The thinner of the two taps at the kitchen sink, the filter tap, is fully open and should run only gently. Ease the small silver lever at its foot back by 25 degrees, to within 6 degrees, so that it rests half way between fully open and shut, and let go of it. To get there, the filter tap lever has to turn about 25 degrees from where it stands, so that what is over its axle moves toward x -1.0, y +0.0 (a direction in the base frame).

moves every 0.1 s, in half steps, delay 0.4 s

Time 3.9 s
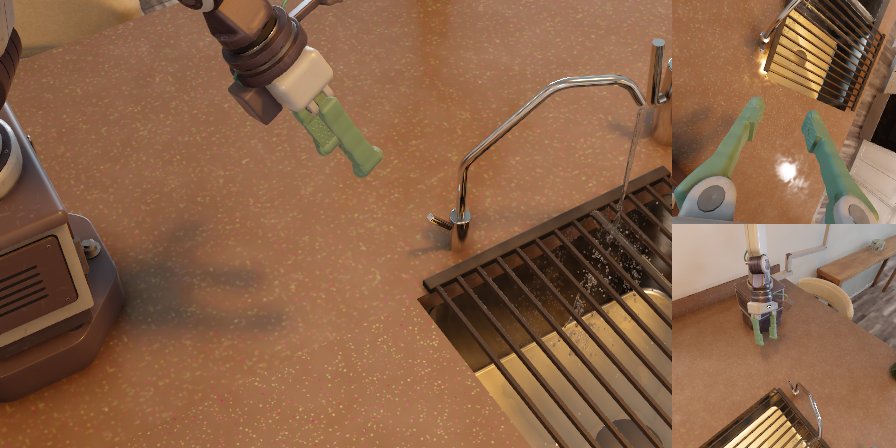C549 R496682428547588500555470422046

hold
hold
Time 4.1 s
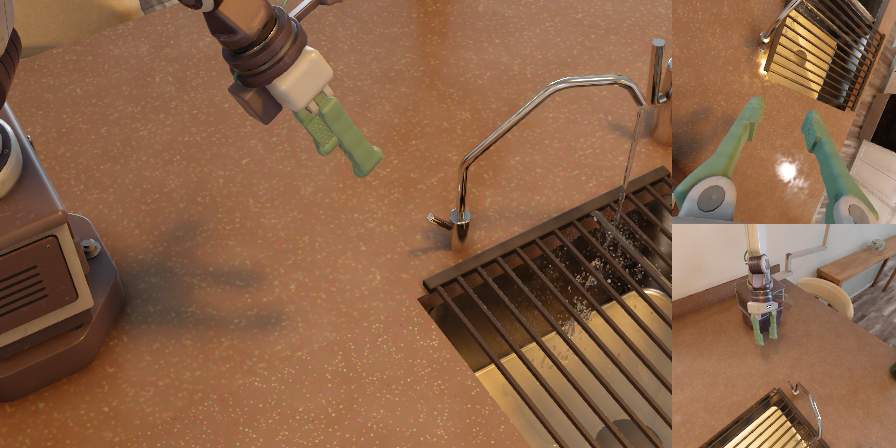C549 R496682428547588500555470422046

hold
hold
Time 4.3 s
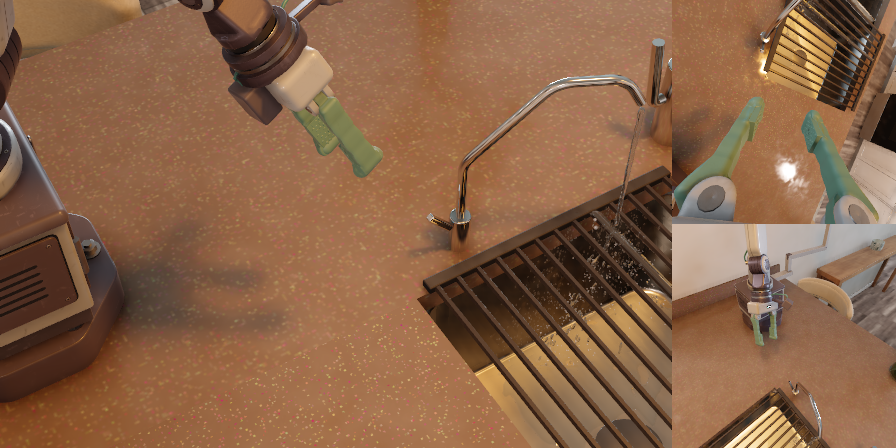C549 R496682428547588500555470422046

hold
hold
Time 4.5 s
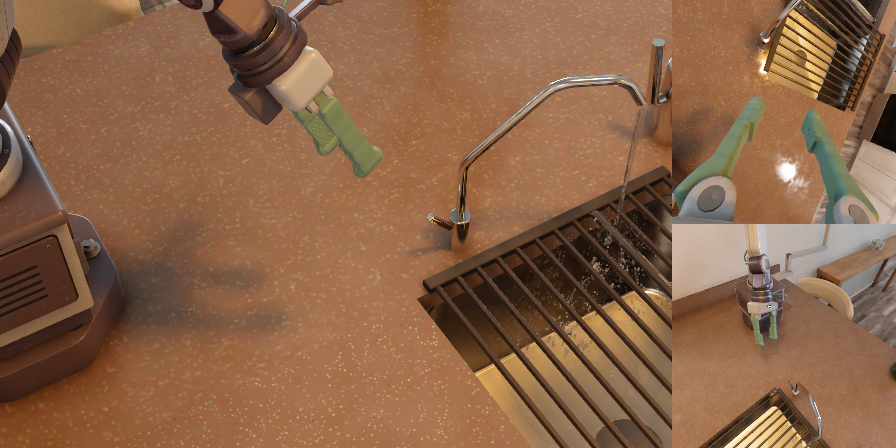C549 R496682428547588500555470422046

hold
hold
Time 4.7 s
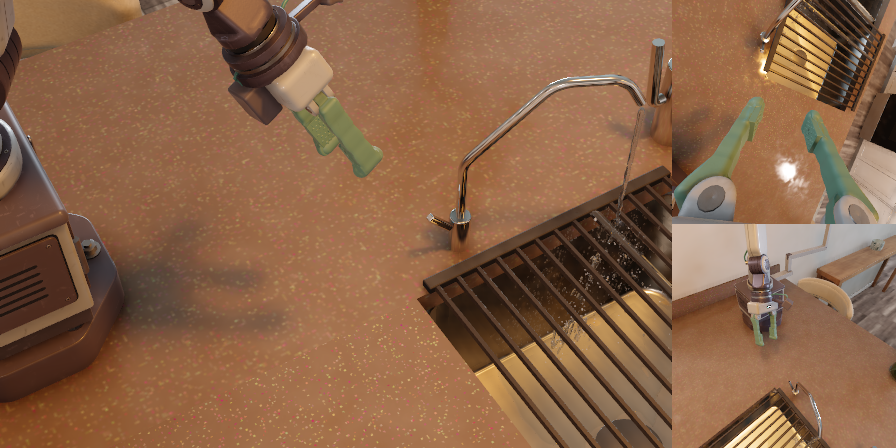C549 R496682428547588500555470422046

hold
hold
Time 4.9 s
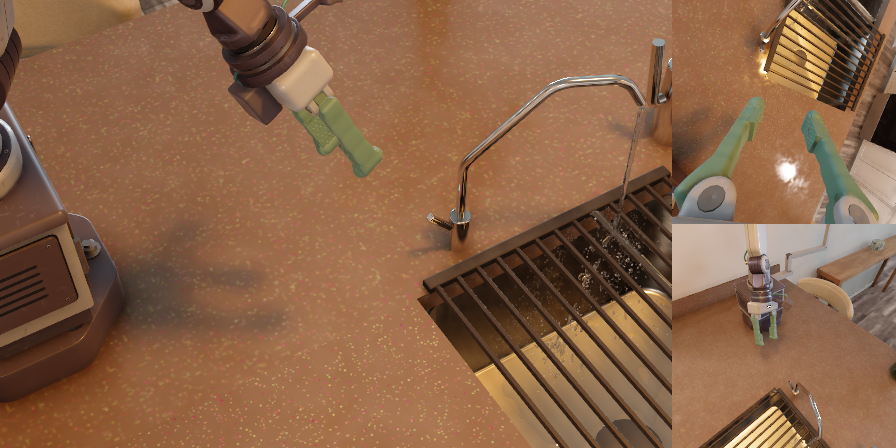C549 R496682428547588500555470422046

hold
hold
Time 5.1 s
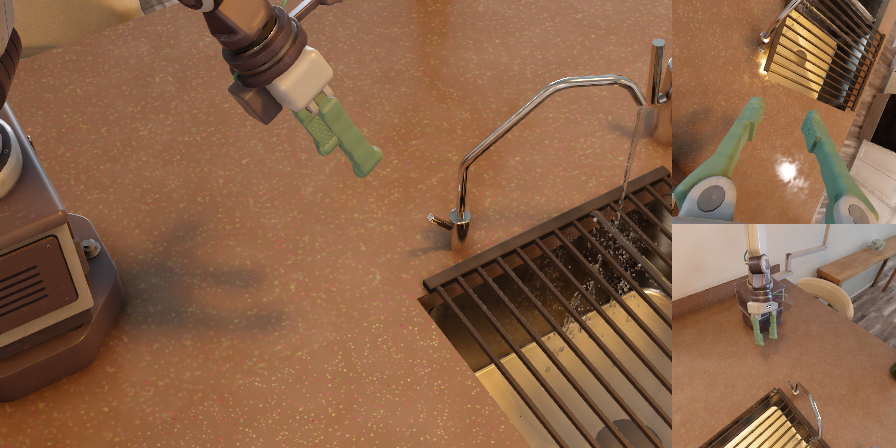C549 R496682428547588500555470422046

hold
hold
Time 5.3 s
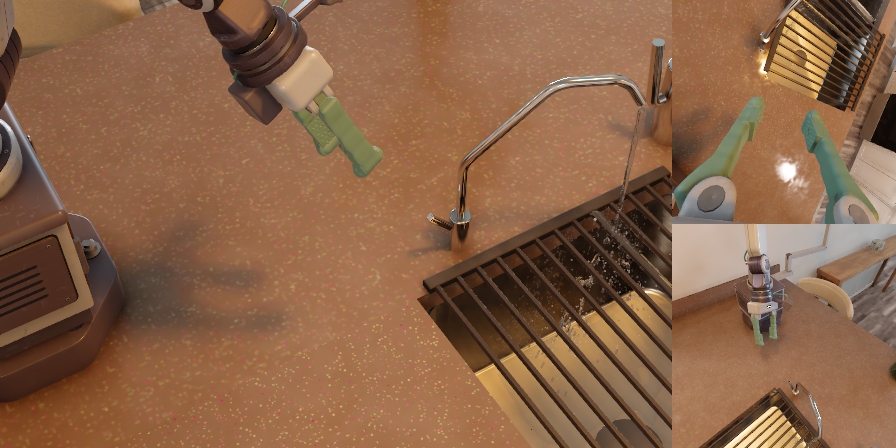C549 R496682428547588500555470422046

hold
hold
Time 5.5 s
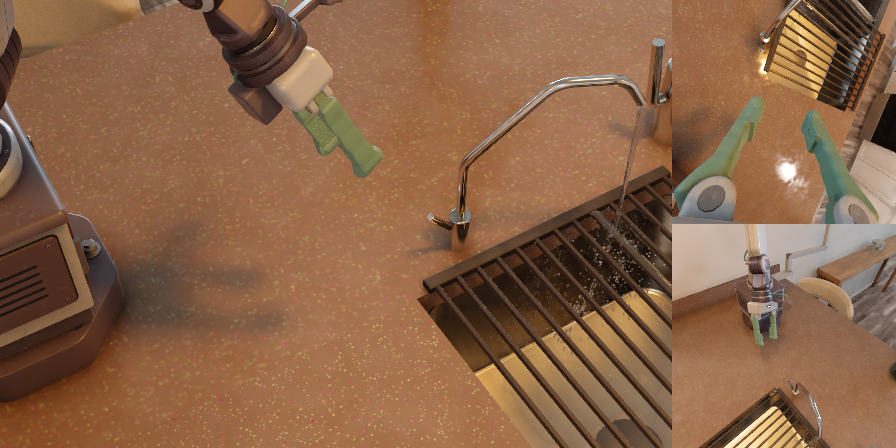C549 R496682428547588500555470422046

hold
hold
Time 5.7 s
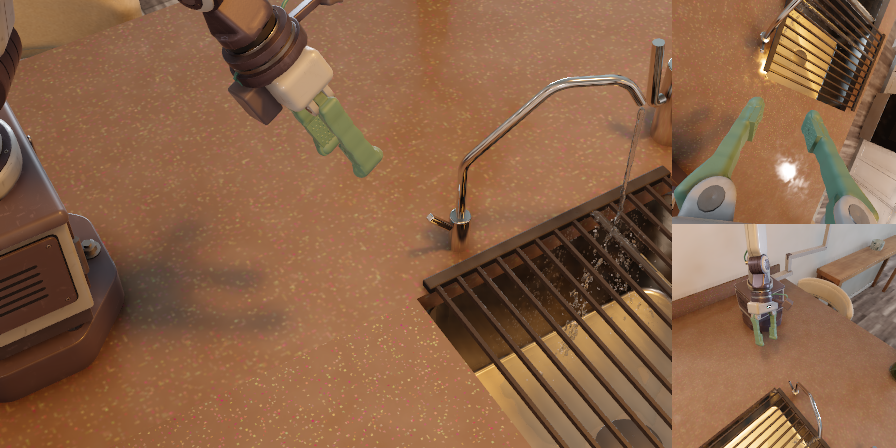C549 R496682428547588500555470422046

R513514488494502499500
R527530479490504498500
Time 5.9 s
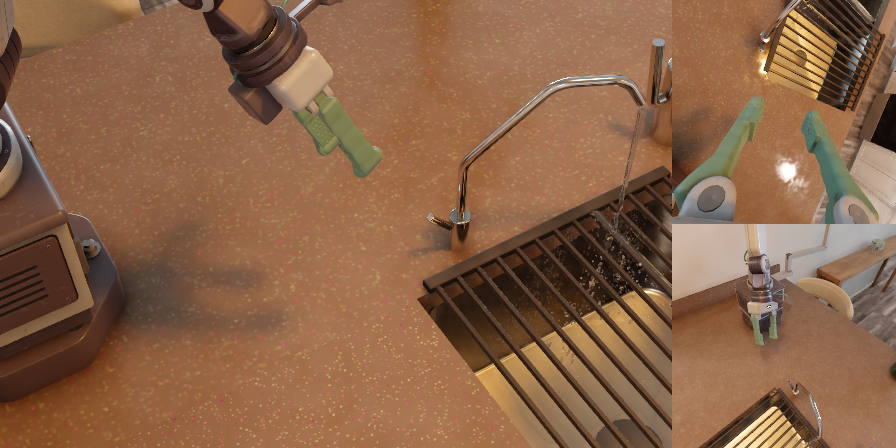C549 R496682428547588500555470422046

R533536480491502496500
R533538487493500492500
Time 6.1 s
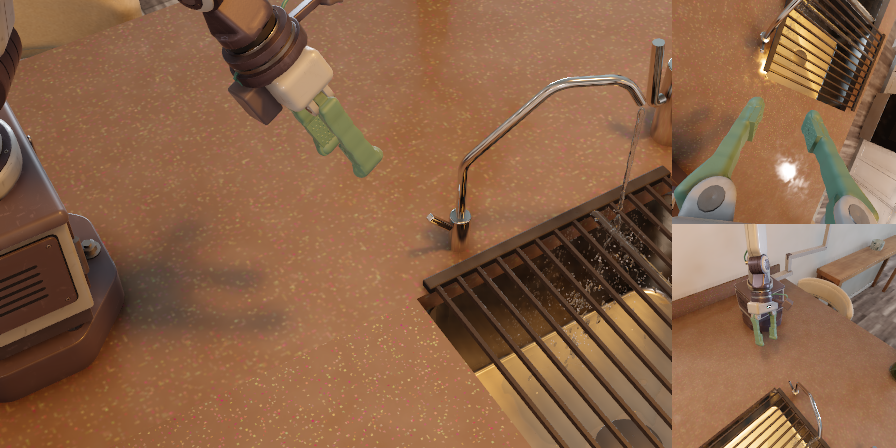C549 R496682428547588500555470422046

R532538492498498491500
R536548503502496490500
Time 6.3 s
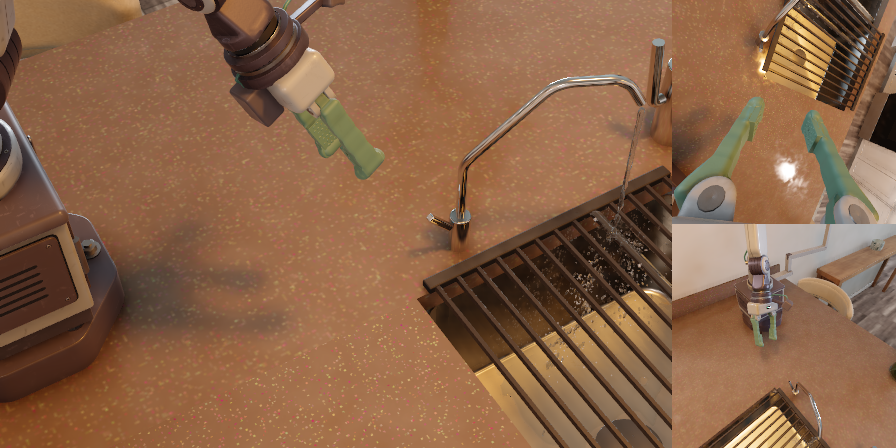C549 R498685426547588497555468423046

R541562517508494489500
R535570536519490490500
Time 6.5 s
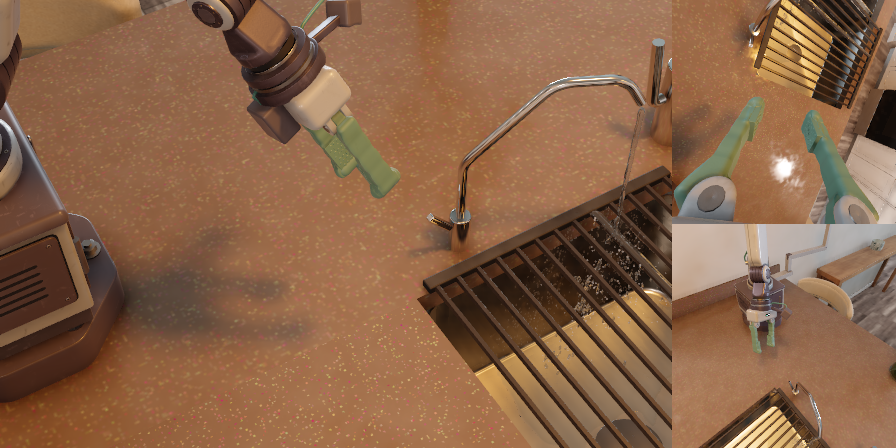C549 R502689424549587493554464423046

R526574552527486489500
R511568564532486492500
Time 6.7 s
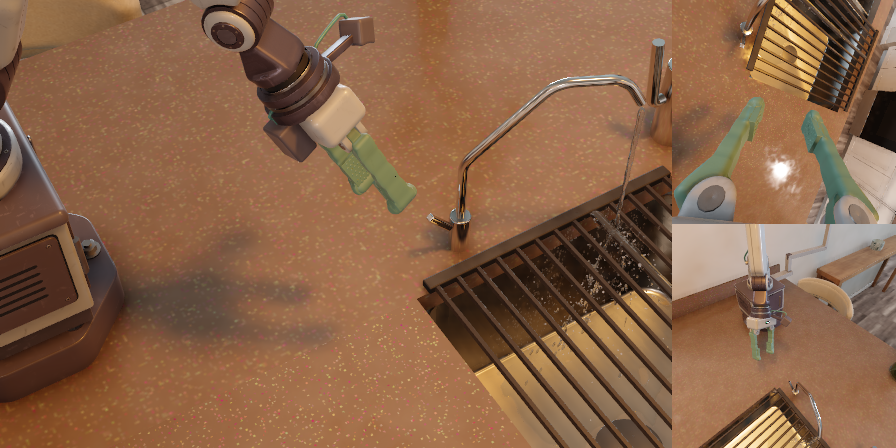C549 R505693424551585493553462424046

R499558565535488499500
R490544557532490503500
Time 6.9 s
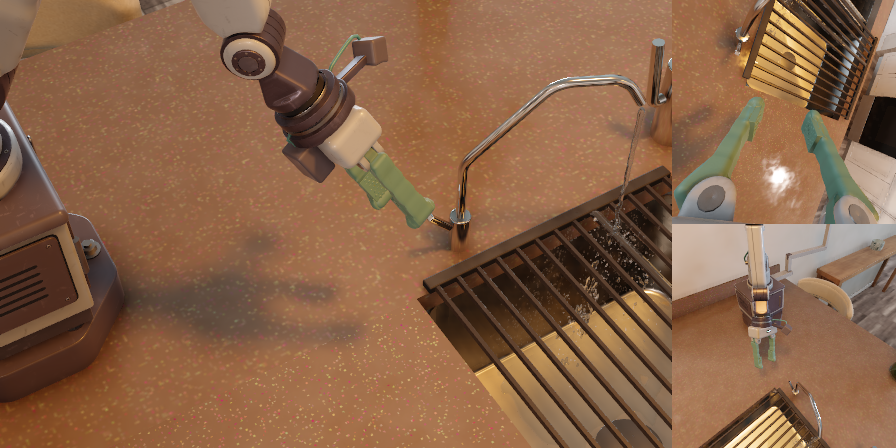C549 R510701426555583498553463424046

R489532545526494503500
R493516525516496501500
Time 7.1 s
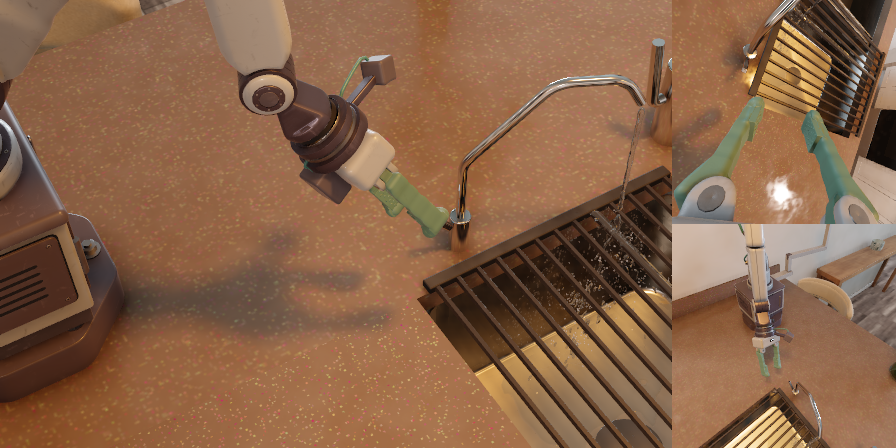C549 R513709432558581510556469423046

hold
R498500500
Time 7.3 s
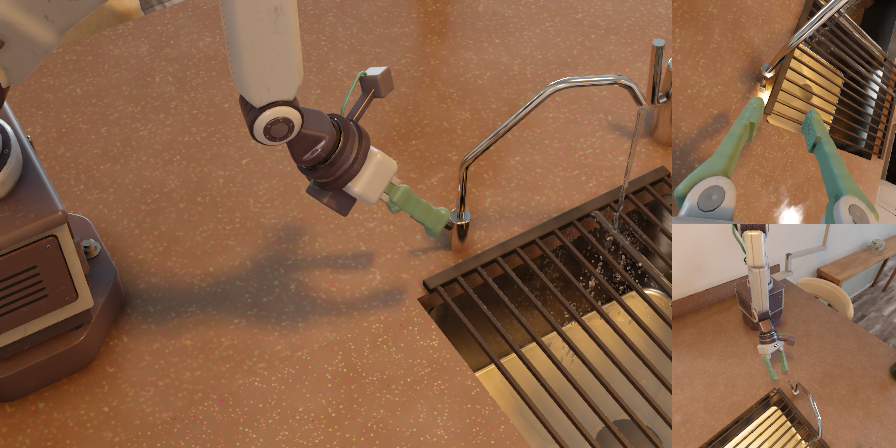C549 R512715439557579522559479422046

hold
R500500500
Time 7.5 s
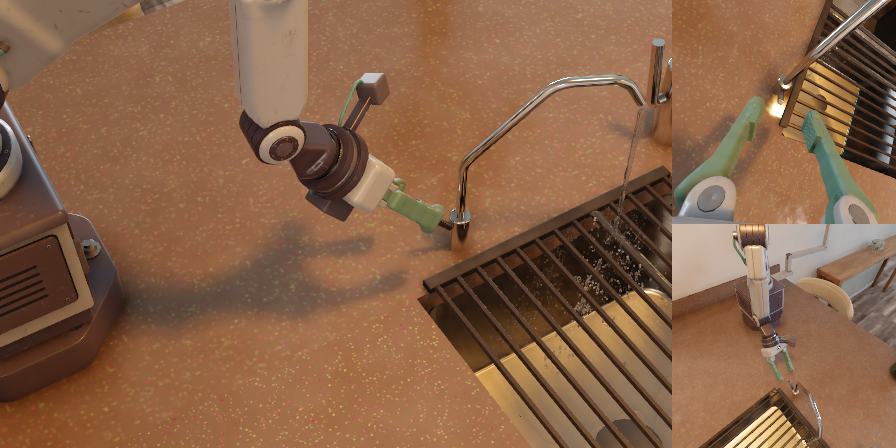C549 R511718443556577530561486422046

hold
hold
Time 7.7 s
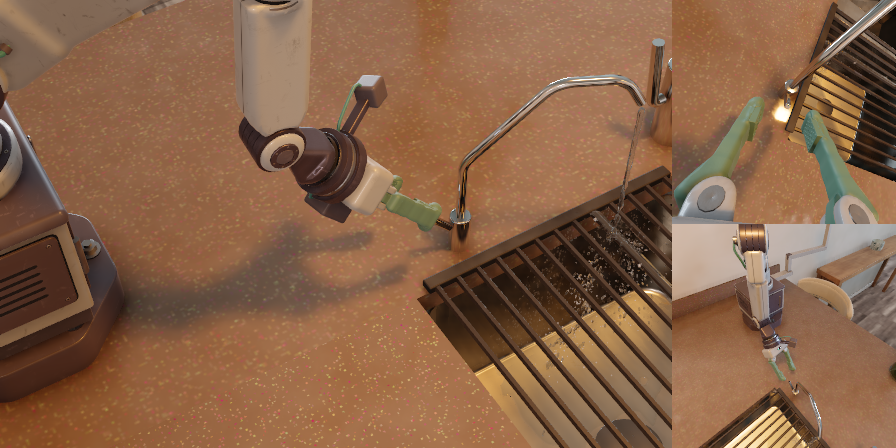C549 R511718444556577531561487422046

hold
R510514502
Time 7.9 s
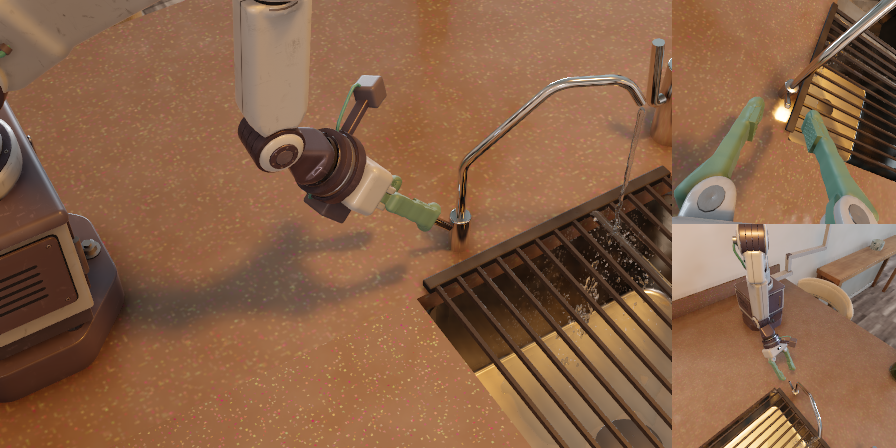C549 R511718444556577531561487422046

R522528504
R527534508500502500500
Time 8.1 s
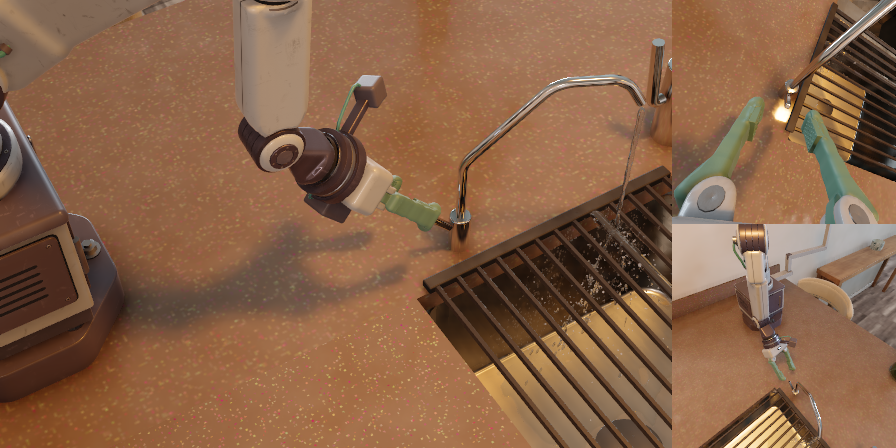C549 R511718444556577531561487422046

R527534508
R521526506
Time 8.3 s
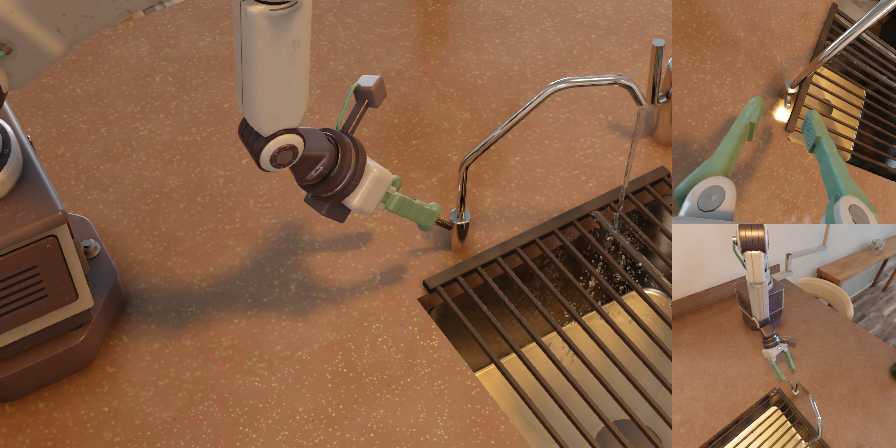C549 R512718444556577531561487422046

R513518505
R505508503
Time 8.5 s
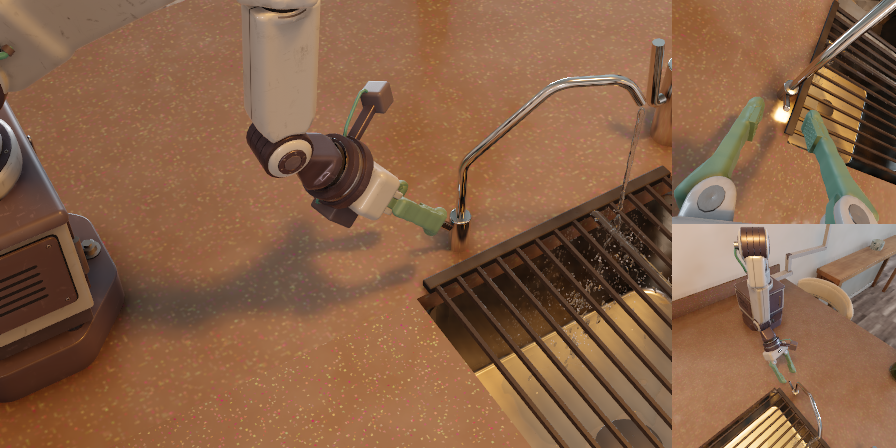C549 R514722444556577531561487422046

hold
hold
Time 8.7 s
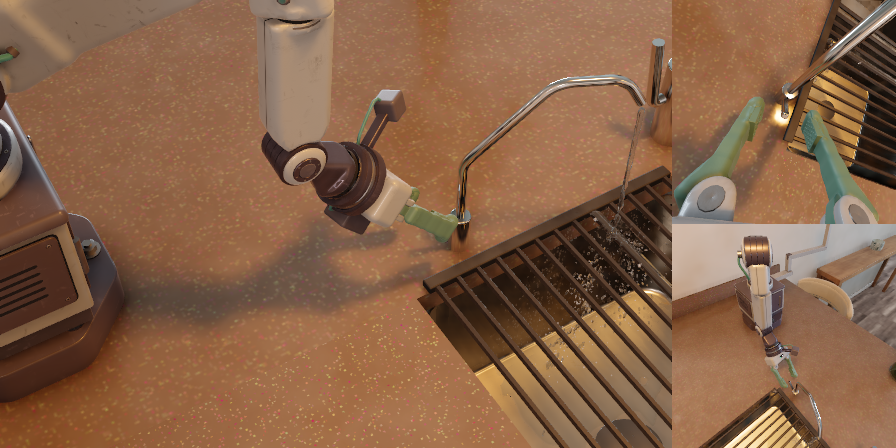C549 R517726445556577531561487422046

hold
hold
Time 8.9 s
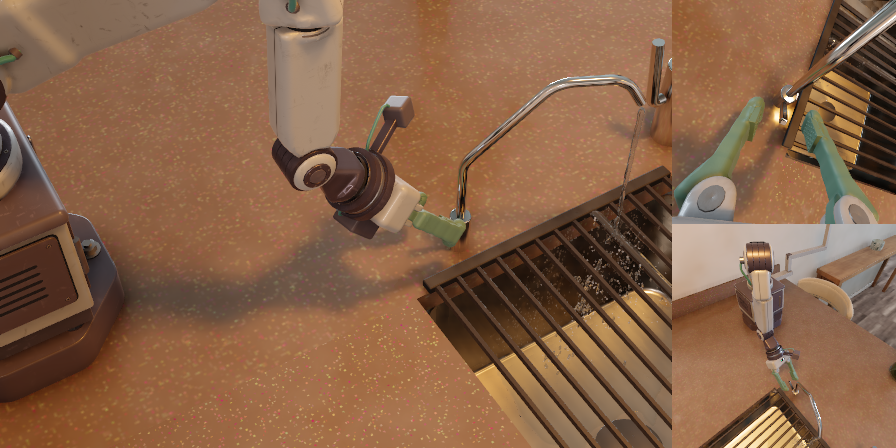C549 R518727446556577531561487422046

hold
R500500500500500500460
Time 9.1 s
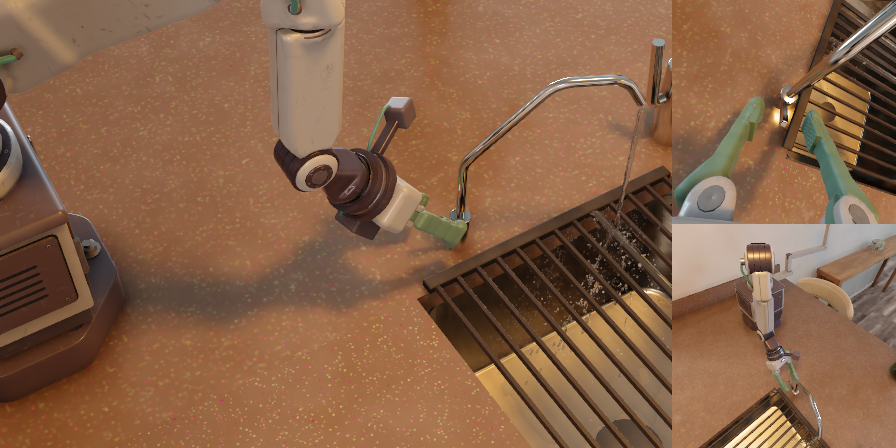C549 R518727446556577531561487422046

R500500500500500500460
R500500500500500500460
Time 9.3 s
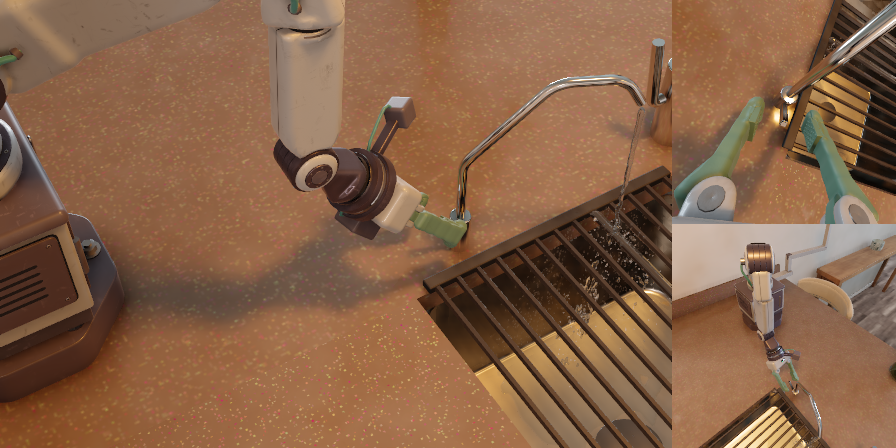C549 R518727446556577531561487422046

R500500500500500500468
hold
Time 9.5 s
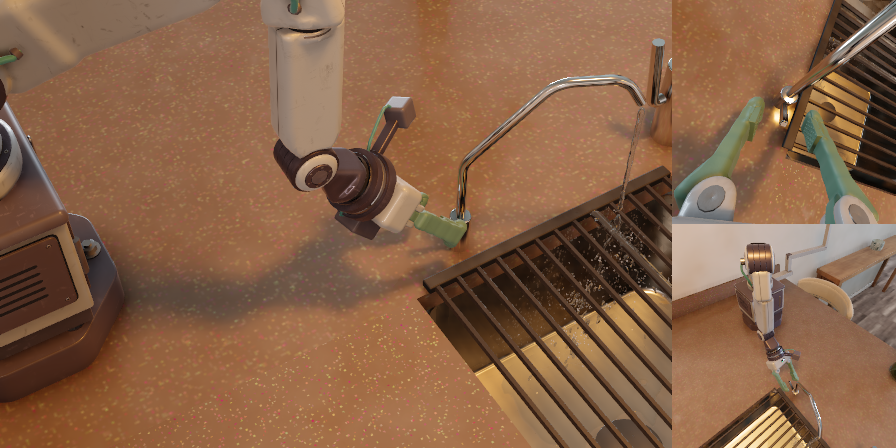C549 R518727446556577531561487422046

hold
hold
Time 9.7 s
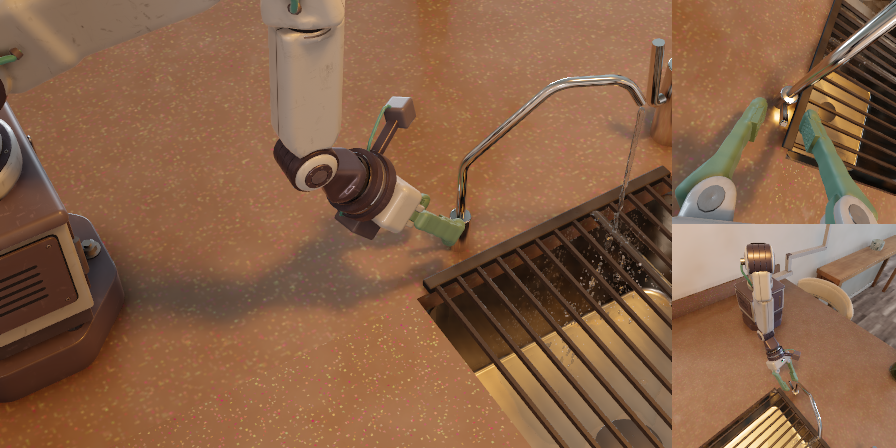C549 R518727446556577531561487422023

R498502500504500493500
R498502500507500485500
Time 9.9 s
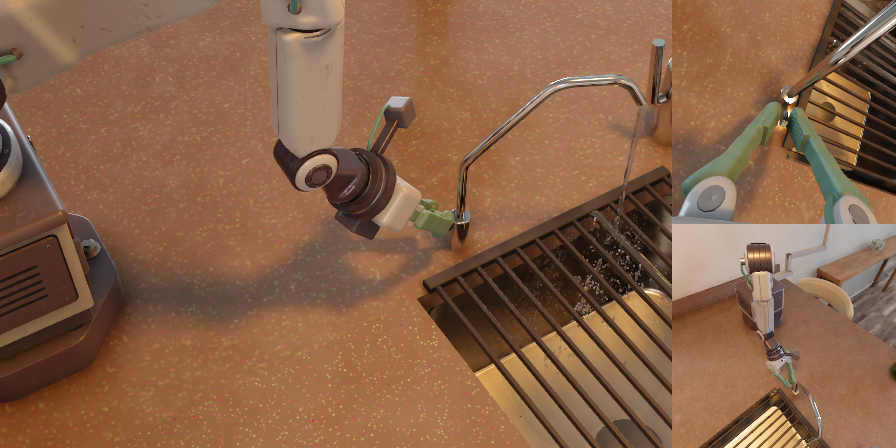C549 R518727446556577531561487422009

R496504499510500480500
R496506499513500476500
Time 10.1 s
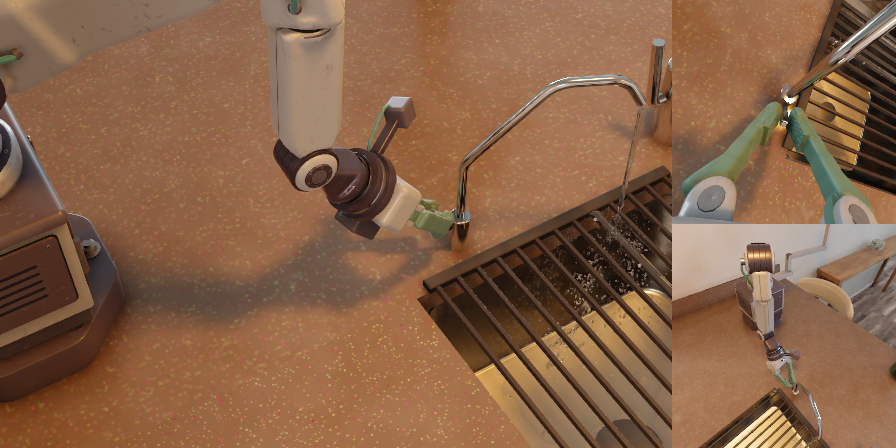C549 R518727446556577531561487422009

R496506499515498475500
R496506499515498477500
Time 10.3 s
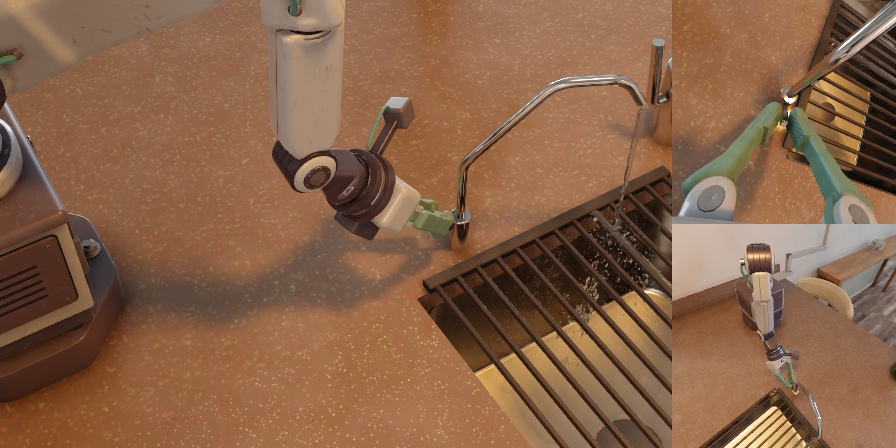C549 R518727446560574532560486421009

R496506499513500476500
R496506501513500478500
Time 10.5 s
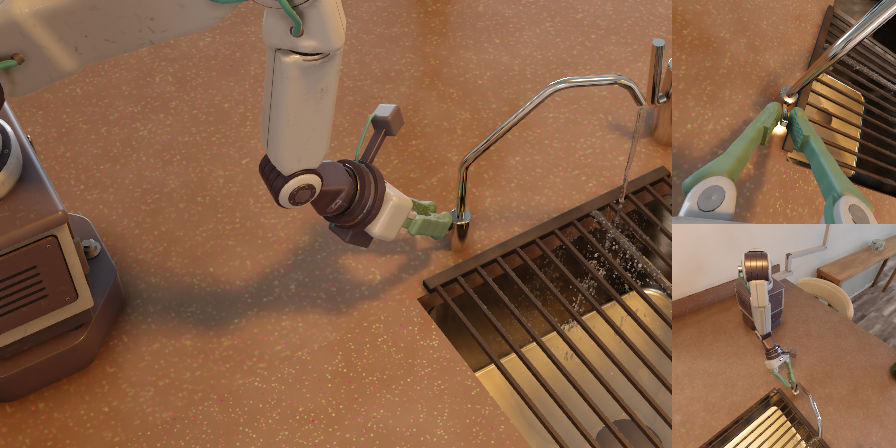C549 R518728445566567535558484420009

R496506501510498482500
R496504501507498487500
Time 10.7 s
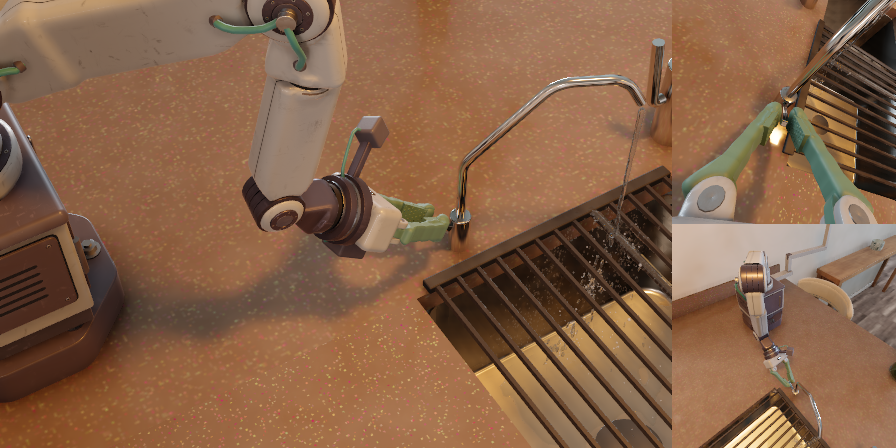C549 R518728445572557539557483420009

R498502502504500493500
R498502502
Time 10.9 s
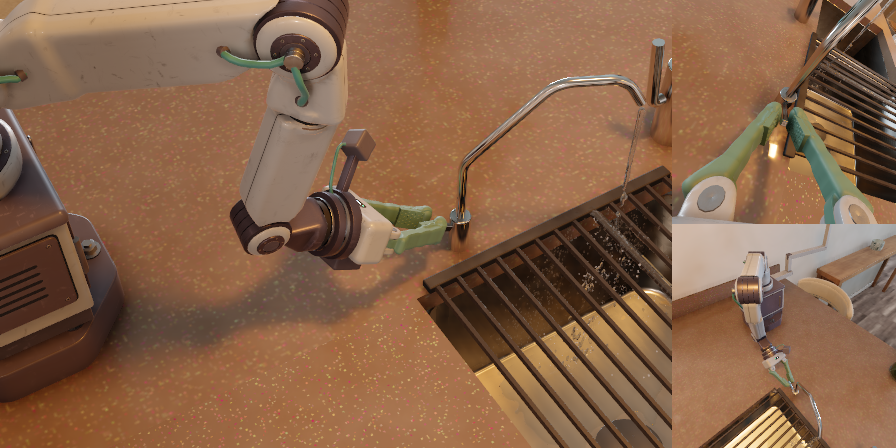C549 R517729445578546542555482418009

hold
hold
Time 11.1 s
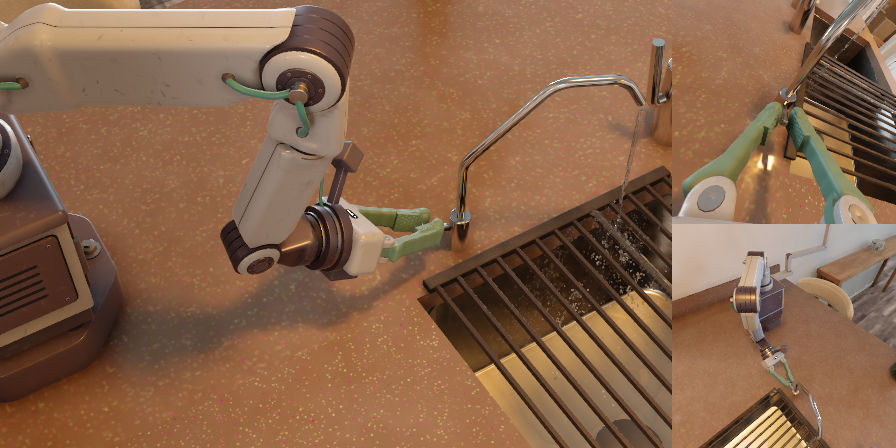C549 R517729445580541543554481418009

hold
hold
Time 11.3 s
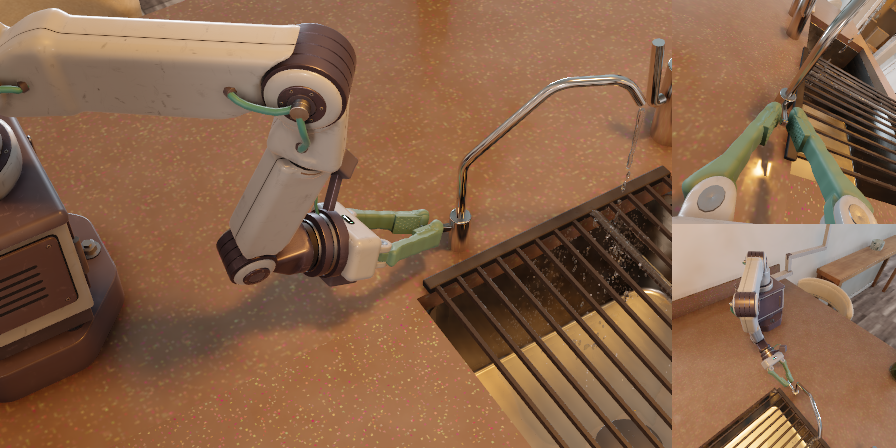C549 R517729445581539543553481418009

R498500502500498502537
hold
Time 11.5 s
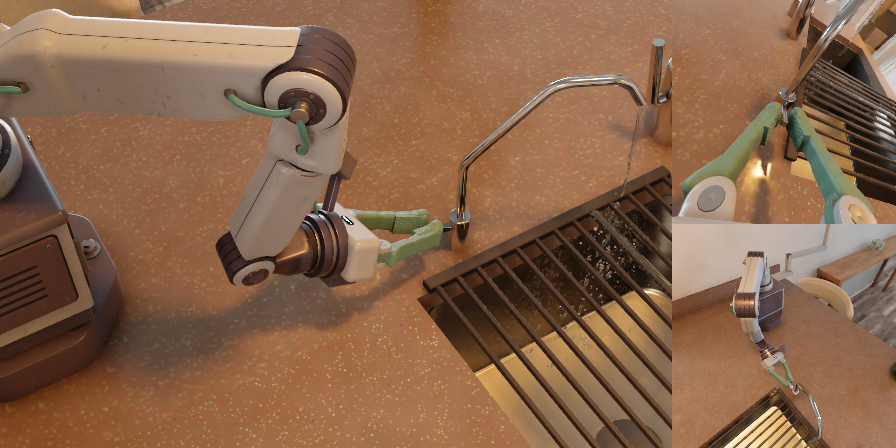C549 R517729445581539544553481418009

hold
hold
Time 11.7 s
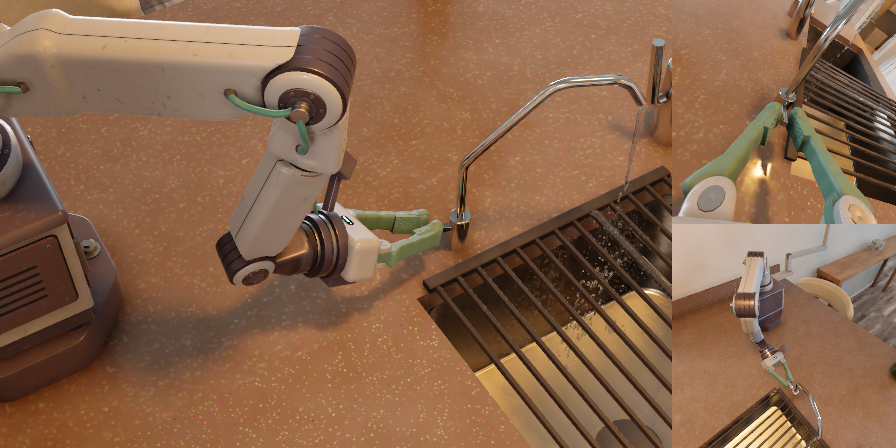C549 R517729445581539543553481418009

hold
hold
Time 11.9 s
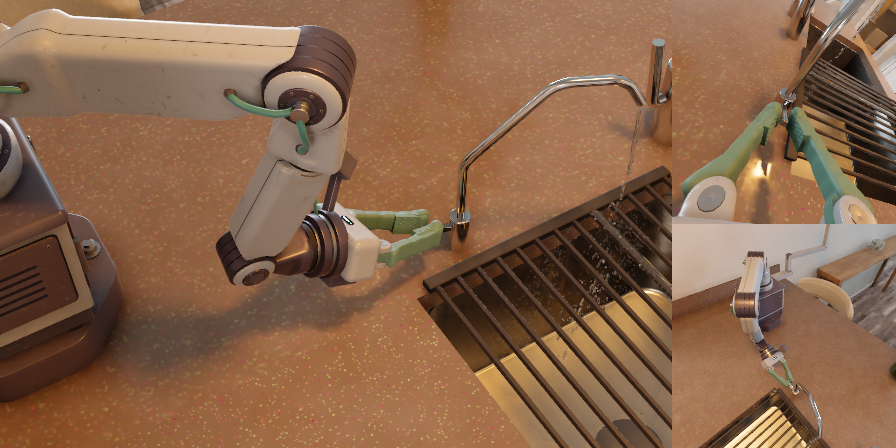C549 R517729445581539544554481418019

R498500498
R488490491498500502500
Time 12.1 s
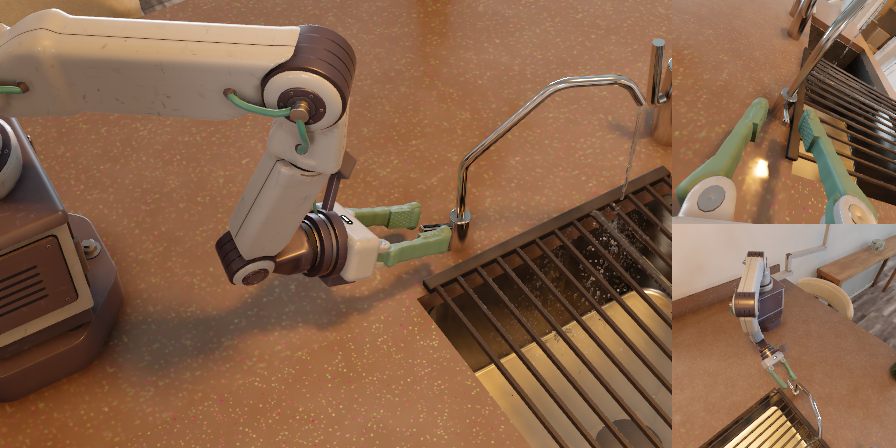C549 R517729445581539544554481418046

R471476482496500507500
R461460469490500516500
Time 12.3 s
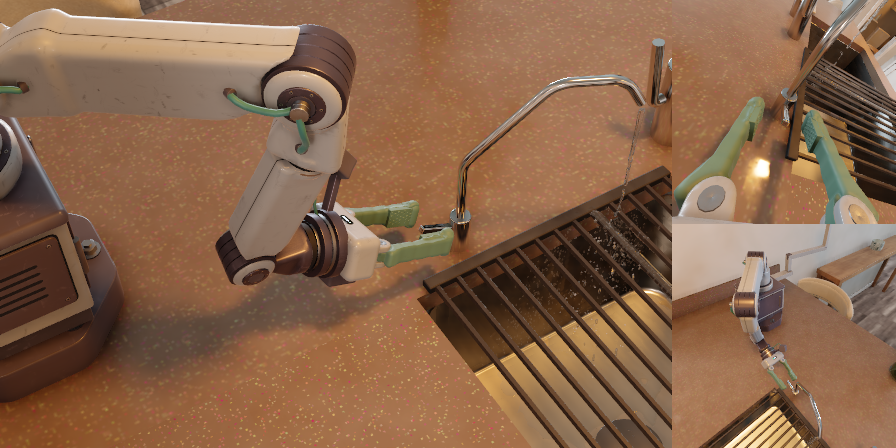C549 R517729445581539544554481418046

R457444460487500522500
R463436460485500525500
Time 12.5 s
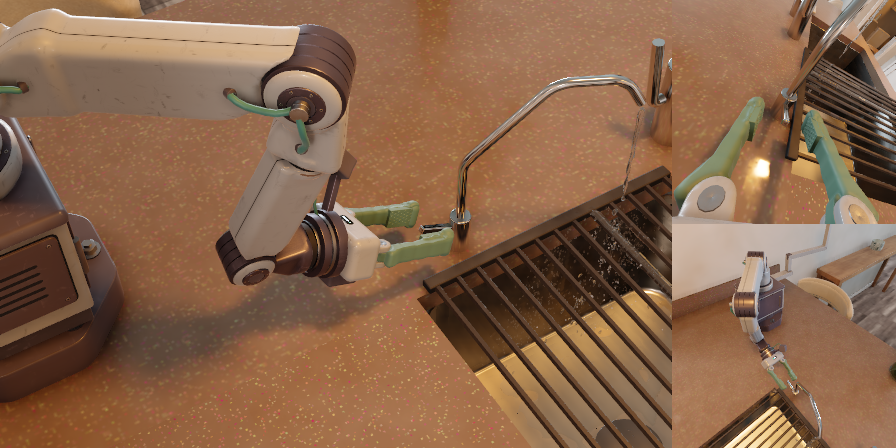C549 R516729445580540544554481418046

R471438461484500527500
R479444465486500526500
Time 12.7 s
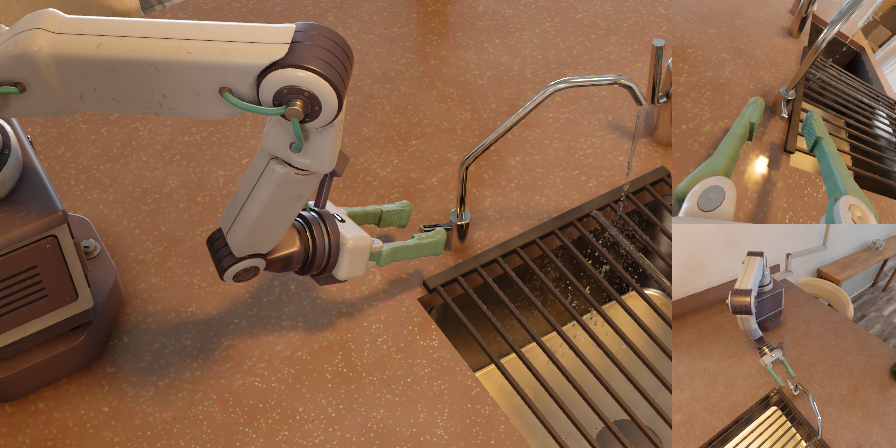C549 R512726442579544543555482418046

R486452470487498522500
R493470482491500512500
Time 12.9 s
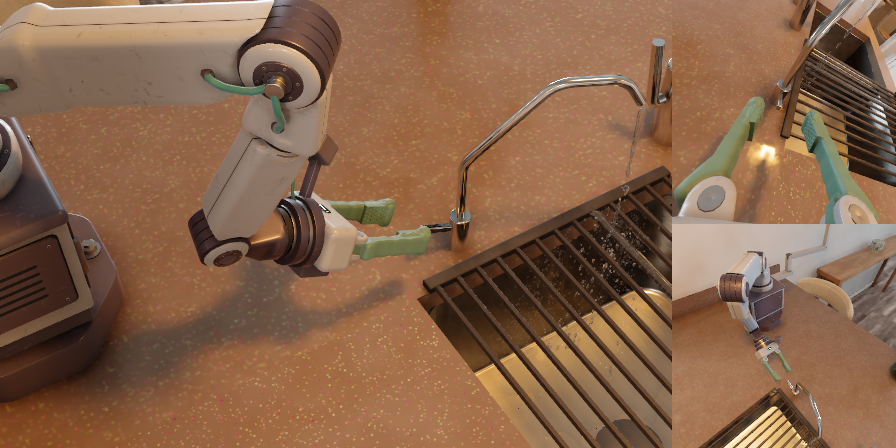C549 R507719437574553540556482419046

R499490494497500505500
R500500500
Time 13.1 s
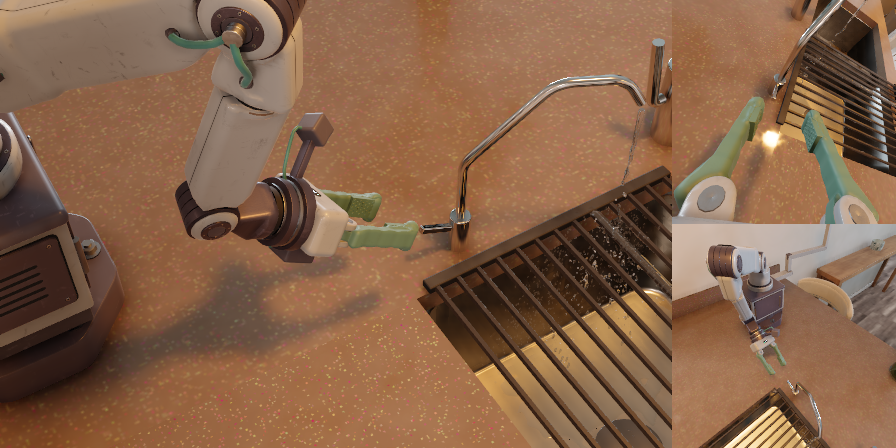C549 R504712433569563537558484420046

hold
hold
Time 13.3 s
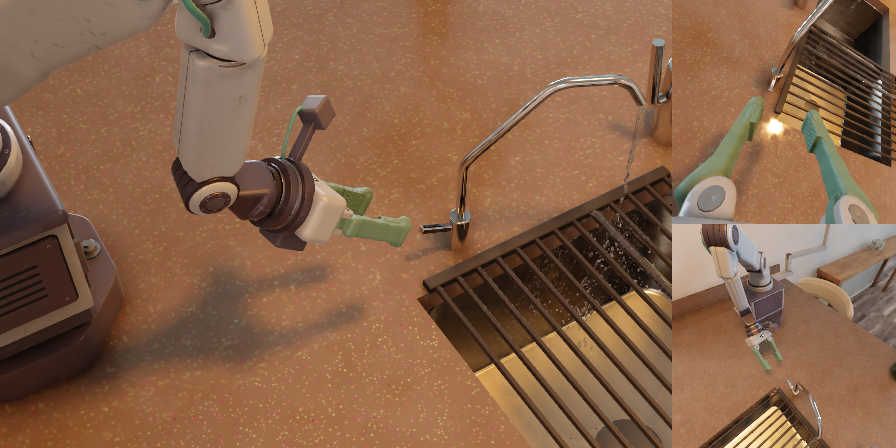C549 R503707430564569535559485421046

hold
hold
